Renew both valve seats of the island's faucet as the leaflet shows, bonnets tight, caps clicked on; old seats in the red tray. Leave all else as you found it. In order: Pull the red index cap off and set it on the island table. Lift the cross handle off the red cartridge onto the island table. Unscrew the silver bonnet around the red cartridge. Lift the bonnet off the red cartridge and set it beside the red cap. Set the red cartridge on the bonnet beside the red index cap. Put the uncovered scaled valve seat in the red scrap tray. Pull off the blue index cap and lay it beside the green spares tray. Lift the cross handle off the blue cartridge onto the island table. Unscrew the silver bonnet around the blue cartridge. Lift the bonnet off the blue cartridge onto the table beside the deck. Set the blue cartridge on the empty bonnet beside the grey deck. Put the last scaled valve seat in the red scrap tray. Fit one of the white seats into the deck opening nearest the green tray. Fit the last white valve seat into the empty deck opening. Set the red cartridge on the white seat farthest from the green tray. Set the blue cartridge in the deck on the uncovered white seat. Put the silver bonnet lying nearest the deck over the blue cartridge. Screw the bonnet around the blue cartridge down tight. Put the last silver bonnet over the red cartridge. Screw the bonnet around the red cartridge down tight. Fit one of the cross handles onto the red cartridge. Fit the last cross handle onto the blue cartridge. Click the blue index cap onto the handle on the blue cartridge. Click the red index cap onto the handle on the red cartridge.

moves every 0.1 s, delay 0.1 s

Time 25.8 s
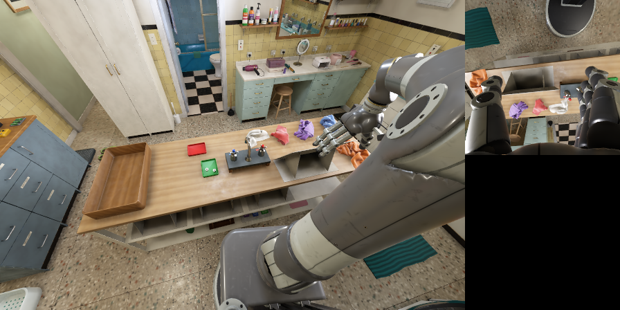C550 R609616355500600500400500494152t500408676i530590678m500590678r470590678e555525275

hold
B500500505
B501500517
B502500533
R498500501 B503500547
B504500558
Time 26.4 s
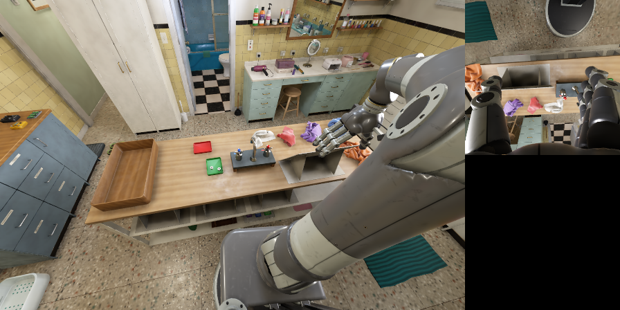C550 R609616355500600500400500494152t500408676i530590678m500590678r470590678e555525275

B505500565
B504500568
B504500566
B504500559
R500500500 B503500548
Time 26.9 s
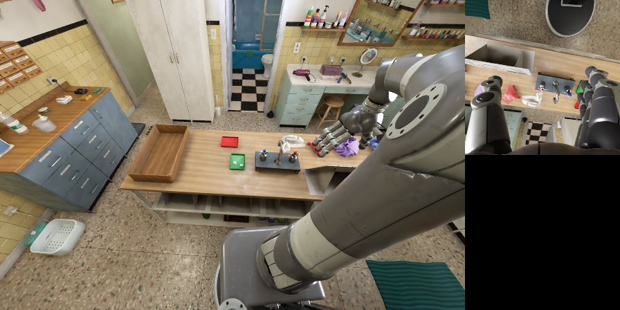C550 R609616355500600500400500494152t500408676i530590678m500590678r470590678e555525275

B502500535
R501500499 B501500519
B505500505
R502500499 B517500499
B532500498
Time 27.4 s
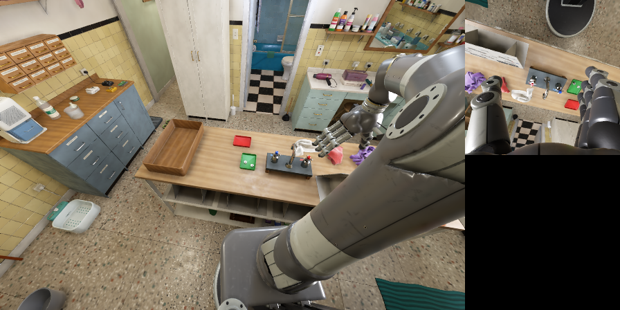C550 R609615355500600500400500494152t500408676i530590678m500590678r470590678e555525275

B542500499
B544500500
B536500500
B521500500
hold
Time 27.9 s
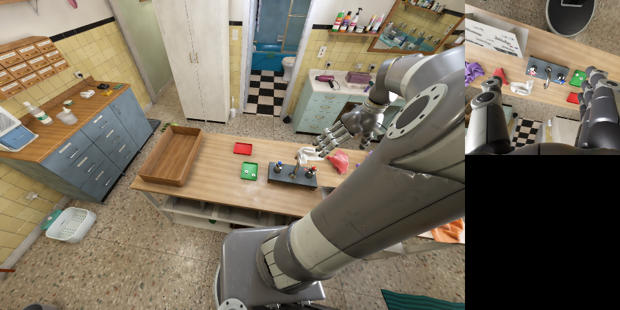C551 R609616355500600500400500494152t500408676i530590678m500590678r470590678e555525273

hold
hold
hold
hold
hold
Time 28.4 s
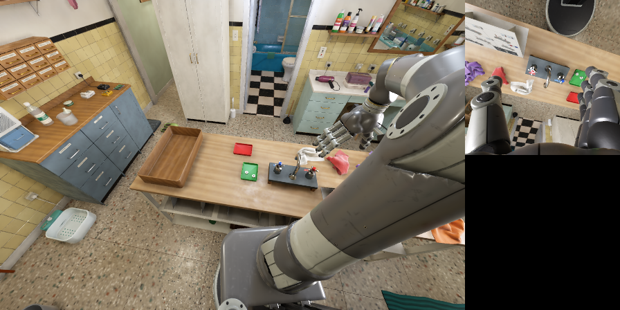C551 R609616355500600500400500494152t500408676i530590678m500590678r470590678e555525275

hold
hold
hold
Ri500502499r500502499
Ri500511495r500511495
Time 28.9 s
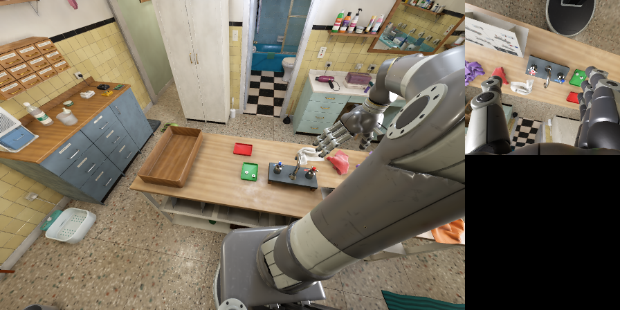C550 R609616355500600500400500494152t500408676i530590678m500590678r470590678e555525275

Ri500517491r500517491
Ri500523487r500523487
Ri500521487r500521487
Ri500518487r500518487
Ri500511491r500511491
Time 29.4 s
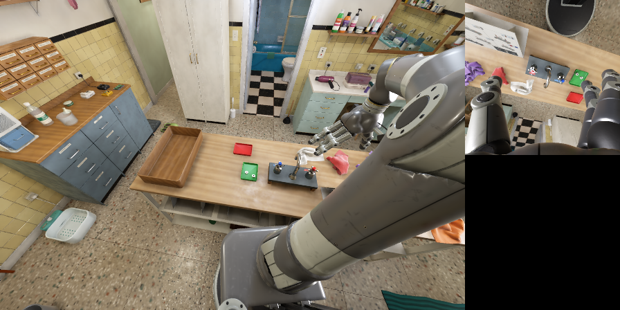C550 R609616355500600500400500494152t500407676i530617663m500590678r470617663e555525275

hold
Ri500504496r500504496
R501498502500502500500t500509500i500503497m500492500r500503497
R502494505500506500500t500512500m500488500
R505498511500511500500t500511500m500489500
R509508520500515500500t500509499m500490499
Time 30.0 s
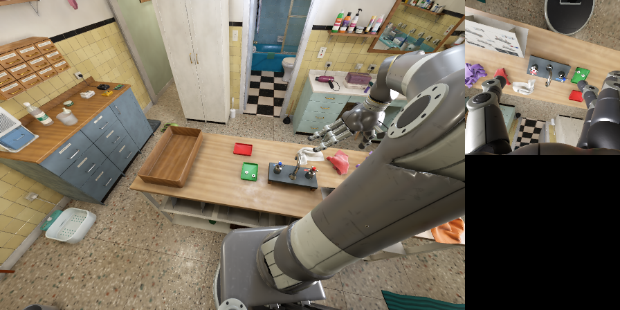C550 R610614357500600500400500501140t500417677i530621660m500580679r470621660e556526276

R512521525500518500500t500508499m500489499
R513531528500521500500t500507500m500489500
R512537526500523500500t500506500m500488500
R510541523501524500500t500507500m500488500
R509543520501526499500t500507500m500488500
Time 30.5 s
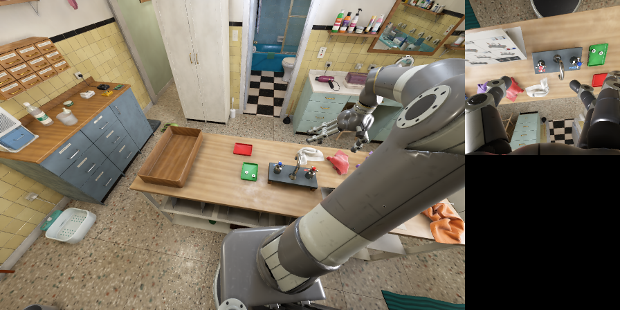C550 R616629370499600499408500539113t500427676i530621660m500564678r470621660e570532286

R508543518501527499500t500508499m500488500
R507544516501526499500t500508499m500488500
R506546513501526499500t500509500m500488500
R505547510501525499500t500509500m500488500
R503546507501523499500t500510500m500488500e513516517
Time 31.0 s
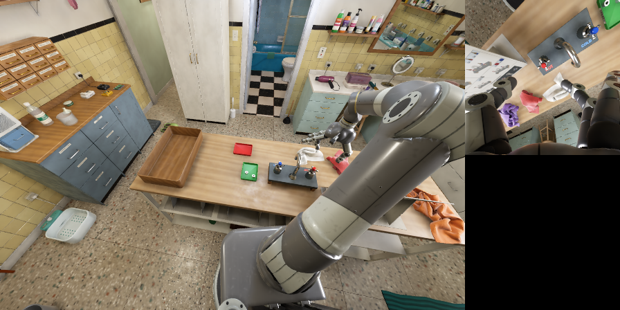C550 R620654379500600499440501580084t500438676i530621660m500546678r470621660e580541299

R502543505501521499500t500510500m500488500
R501538503501519500500t500510500m500488500
R501531502501515500500t500512500m500489500
R500523500501511499500t500512500m500495500
R500514499501507499500t500512500m500496500
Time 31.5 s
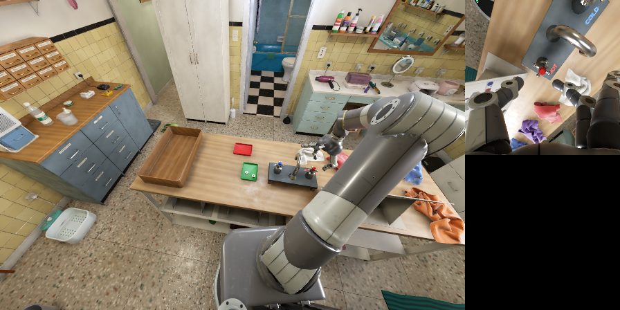C551 R621675382500600499471501596053t500453676i530621660m500529678r470621660e585550308

R500508499t500512500
R500504500t500512500m500498500
R500502500500500500500t500505500
Rt500505498i500502498m500490497r500502498
Rt500503500i500504497m500499500r500504497
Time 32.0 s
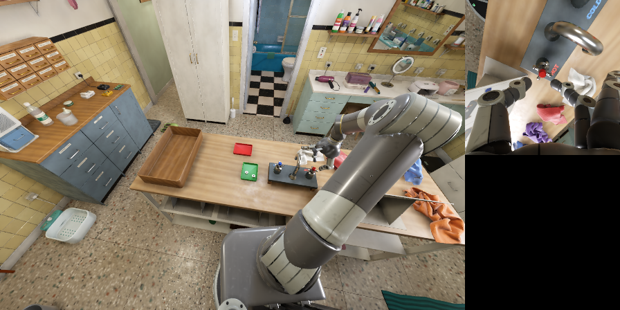C550 R621679381500600500476500597036t500467676i530621660m500526678r470621660e586551310

Rt500504499i500503497m500495499r500503497
Rt500510498i500500499m500489497r500500499
Rt500500501i500502498m500502500r500502498
R499505500t500501501m500507502
R499515500
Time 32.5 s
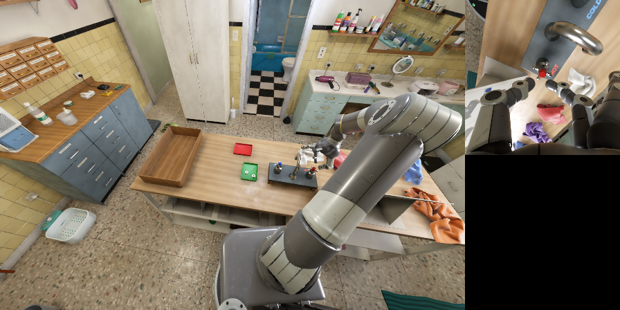C550 R621679381500600500476500597022t500473675i530623658m500518676r470623658e586551310

R499521500
R499522500500499500500
R500517500
R500511500
R500505500
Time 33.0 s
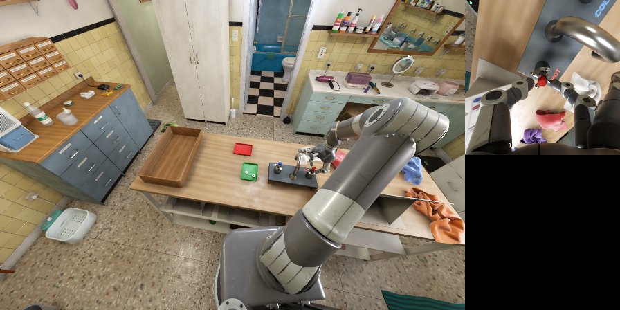C550 R621689381500600499475501597030t500472676i530625657m500526678r470625657e589556313

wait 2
R500500500
hold
Rt500505500m500494500
hold
Rt500505500m500494500
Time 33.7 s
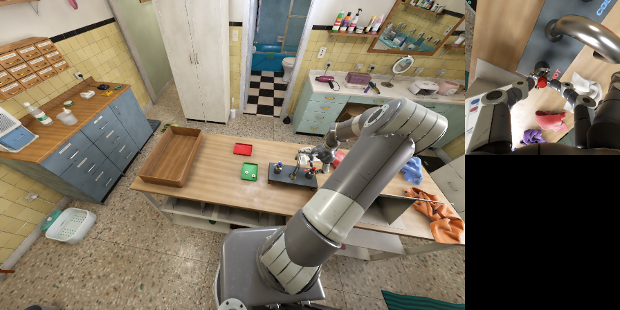C550 R621690381500600500475500597026t500474676i530625657m500523678r470625657e589557314

R499500499t500505500m500494500
R499500499500499500500t500505500m500494500
Rt500505500m500494500
Rt500503499m500494498
Rt500508497i500494505m500486494r500494505
Rt500513494i500493506m500478489r500493506
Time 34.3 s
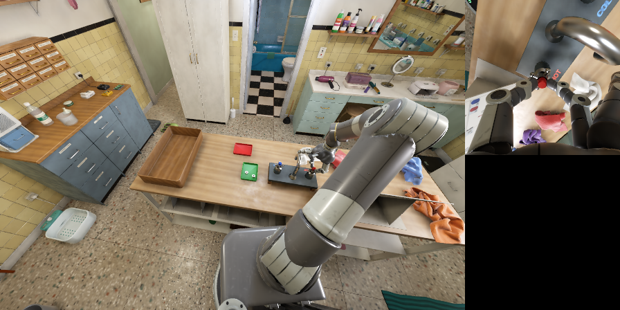C550 R621690381500600500474500597015t500479676i530625657m500518679r470625657e589556314

R500499500t500515494i500493506m500477489r500493506
R500497500t500516493i500492506m500476489r500492506
Ri500492506r500492506
R500496500i500492506r500492506
Ri500492505r500492505
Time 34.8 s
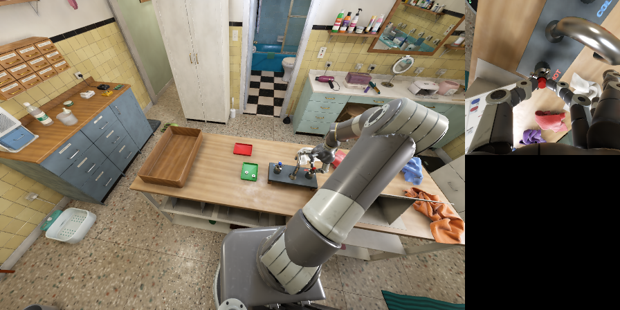C551 R621690381500600500474500597013t500480676i530614666m500516678r470614666e589556314

R500495500t500515494i500492505r500492505
R500497499t500512495i500492505m500480491r500492505
R500493500t500508498i500492505m500486495r500492505
R499484500500501500500t500506498m500489496
R497473504500504500500i500497501r500497501
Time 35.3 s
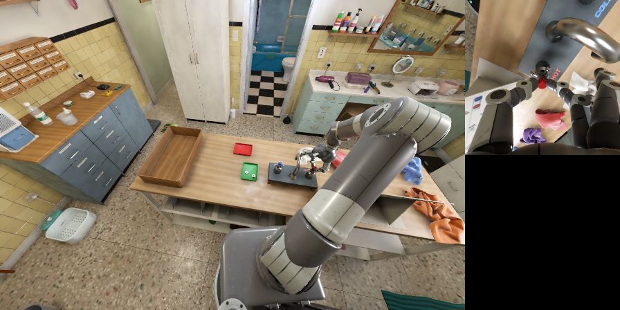C551 R621687381500600500474500597013t500480675i530602673m500516678r470602673e588555313

R493464510500507500500
R488464520500509500500i500499500r500499500
R482471530500512500500t500509497i500497501m500486494r500497501
R476483537499514500500t500510496i500496501m500484493r500496501
R474495541499515500500t500512496m500481492
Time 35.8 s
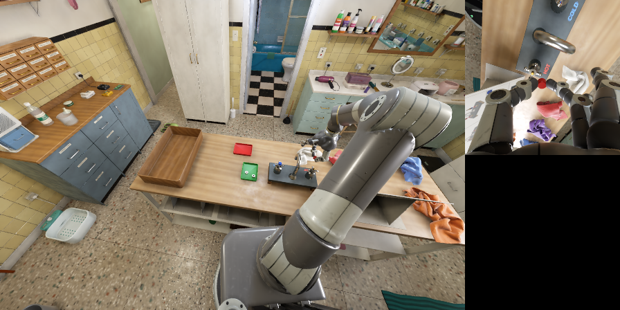C550 R616670390500600500489500599014t500480676i530598675m500516678r470598675e581550313

R474507541500517500500t500513495m500479491e492518527
R475515540501518500500t500515495m500477490
R476523537501518500500t500515494m500476489
R477529534501518500500
R480534531501518500500
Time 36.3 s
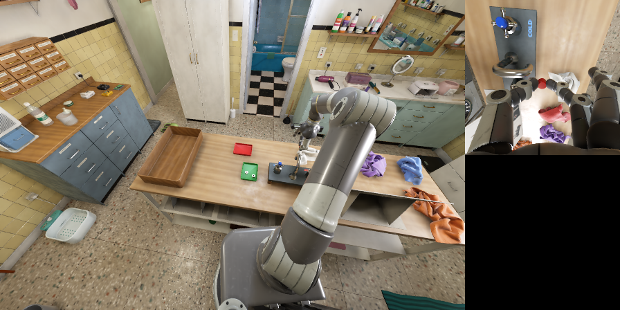C550 R602675412500600499522501598013t500480675i530595676m500516678r470595676e575560329

R484538527501518500500
R486542523501517500500
R488545519501515500500
R490548515501513500500
R495549510501511499500
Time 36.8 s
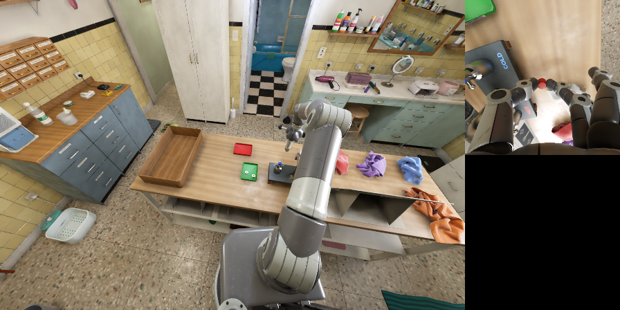C550 R592696426499600499553501585013t500480675i530595676m500516678r470595676e570579344

R497547506501509499500
R499542502501506500500
R500534500
R501525500502501500500
R501517500
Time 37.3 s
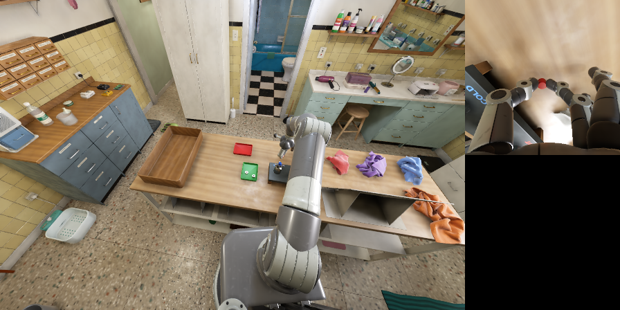C551 R590720429500600499565501576013t500480675i530595676m500516678r470595676e569596351

R500510499t500512495i500500501m500479491r500500501
R500505499t500508497i500499501m500486494r500499501
Rt500506498m500488496
R500500500
hold
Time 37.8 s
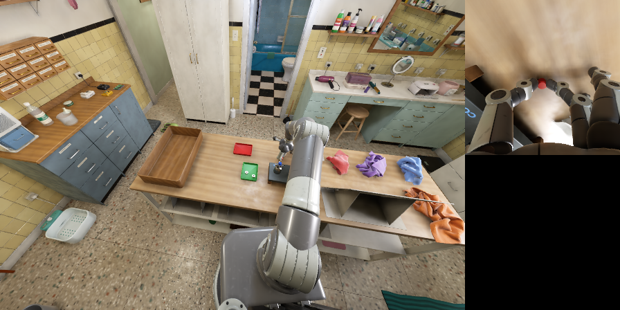C550 R590725429500600500565500576013t500480676i530594677m500516678r470594677e569599352

hold
Rt500504499m500494498
Rt500501500m500500501
Rt500499500m500502500
R500500500500499500500t500497500m500503500
Rt500496499m500504499
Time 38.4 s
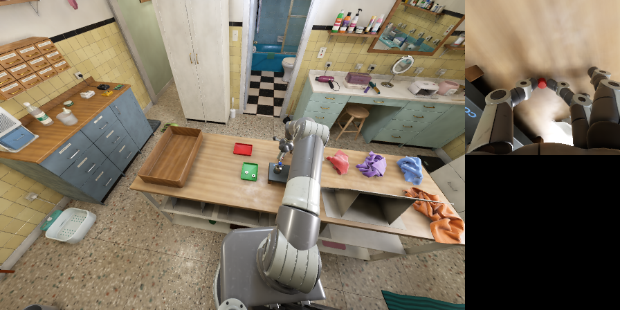C550 R590725429500600500565500576017t500478676i530594677m500518679r470594677e569599352

R501499500t500492499i500509496m500509499r500509496
R500490500t500491500i500519490m500511500r500519490
R500479500t500494500i500523486m500508500r500523486
R501467498500501500500i500519487m500503500r500519487
R502457497499502500500i500512490r500512490e501471490
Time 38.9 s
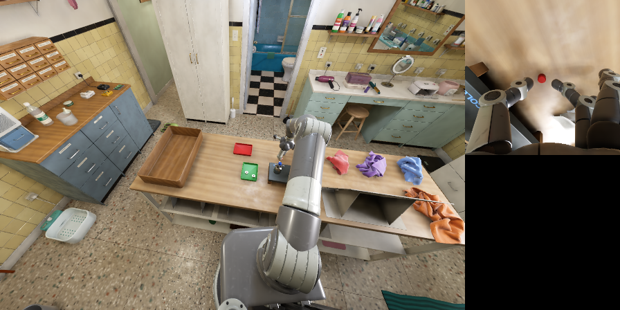C550 R590719429500600500565500576036t500470676i530613666m500529678r470613666e569595351

R504452495499502500500i500508494r500508494
R505452491499503500500i500505496r500505496
R508452487499504500500
R511453484500504500500
R514456479499504500500
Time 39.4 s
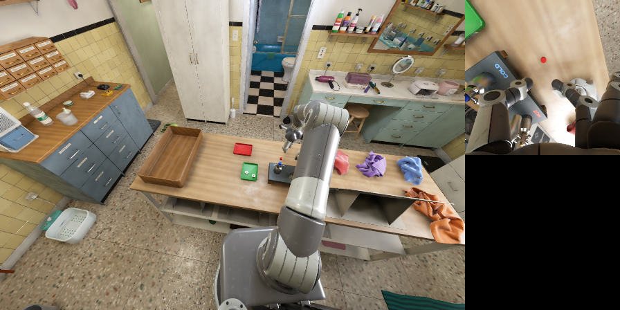C550 R594693424501600501569499573036t500469676i530625657m500529678r470625657e569576343

R515459476499505501500
R517463473499505501500
R520466469499505500500
R523471465499505500500
R525477462499505501500
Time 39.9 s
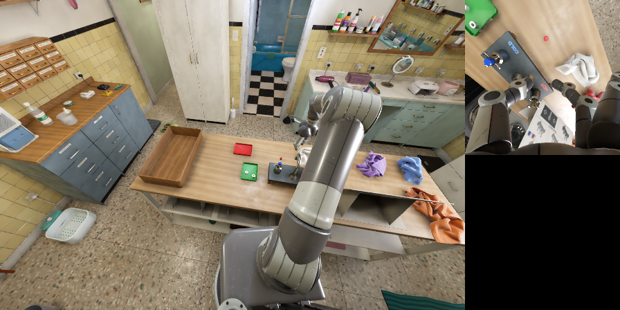C550 R603672410501600501575499566036t500469676i530625657m500529678r470625657e569558330

R526486460499505501500
R527494459499505500500
R525507461499504500500
R522519466499503500500e514498487
R517532474499503500500e516506496
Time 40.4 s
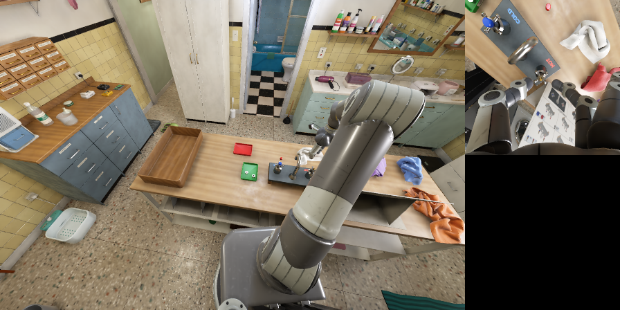C550 R617669388500600500581500559036t500469676i530625657m500529678r470625657e573548317

R511539484
R505539493500501500500
R501534498
R500527499
R500521499
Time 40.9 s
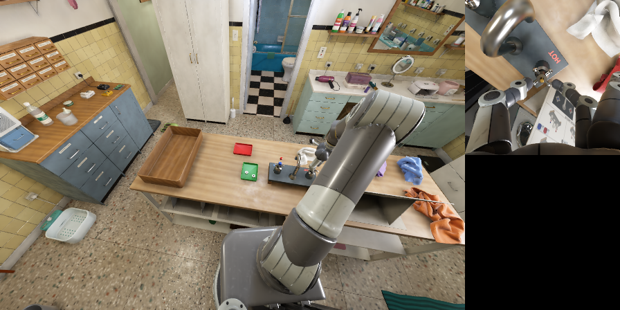C550 R621689381500600500582501557036t500469676i530625657m500529678r470625657e580554319

R500513500
R500507500
hold
R499501500
hold
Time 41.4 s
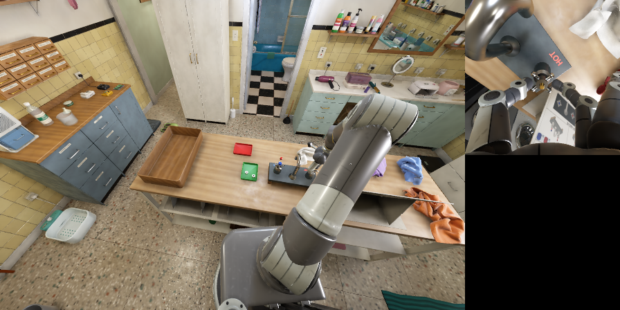C550 R621694381500600500582500557036t500469676i530625657m500529678r470625657e582557321

hold
Rt500503500m500496500
Rt500504500m500495500
Rt500504500m500495500
Rt500504500m500495500
Rt500504500m500495500
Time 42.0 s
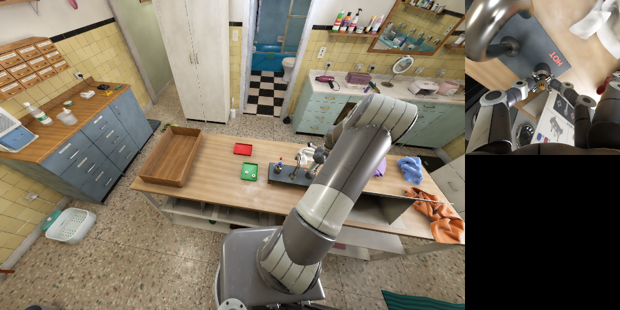C550 R621694381500600500582500557029t500472675i530625657m500525678r470625657e582557321

Rt500504500m500495500
Rt500504500m500495500
Rt500499500m500499499
R499499499t500505498i500498501m500489496r500498501
R499498499t500512495i500495504m500480491r500495504
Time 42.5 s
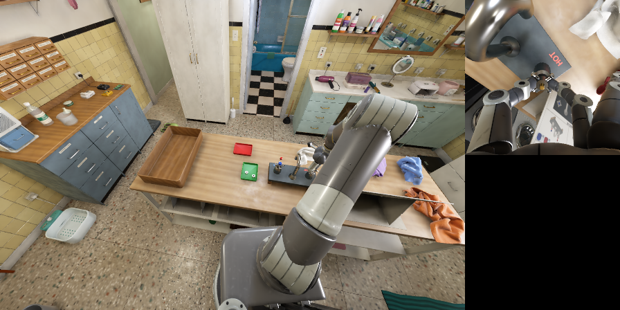C550 R621694381500600500582500557021t500476676i530625657m500520679r470625657e582557321

R500495500t500518493i500493506m500473488r500493506
R500492500i500492506m500475489r500492506
R500485500i500492506m500475489r500492506
R499477499i500492506r500492506
R497468496500505500500i500492505r500492505
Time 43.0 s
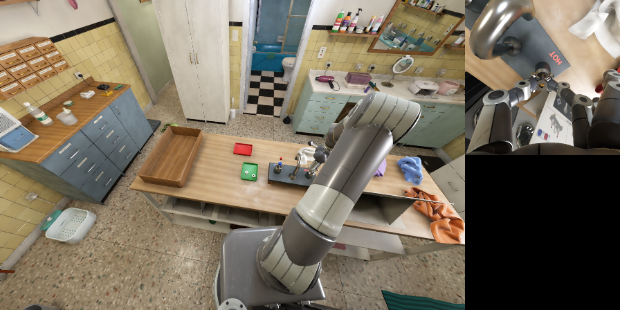C551 R621690381500600500582500557017t500477675i530615665m500518677r470615665e580555320

R493463490500513500500i500492505r500492505
R485468479500522500500i500492505r500492505
R477478469499528500500i500492505r500492505
R472493463499533500500i500492504r500492504
R471508462500535501500
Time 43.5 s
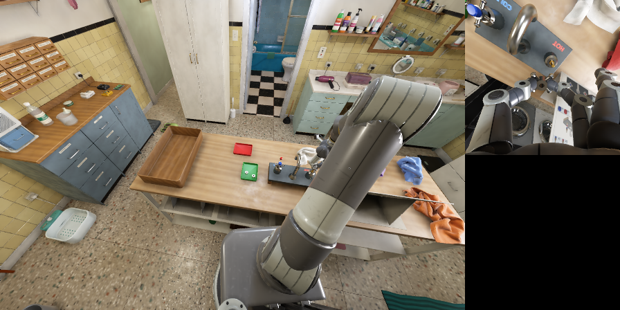C550 R615674372501600500596499529017t500477675i530603672m500518677r470603672e569542310

R474523465500533501500
R480534471499530500500i500496501r500496501
R487541482499523500500
R493543491500514500500
R497540496500507500500e516519520
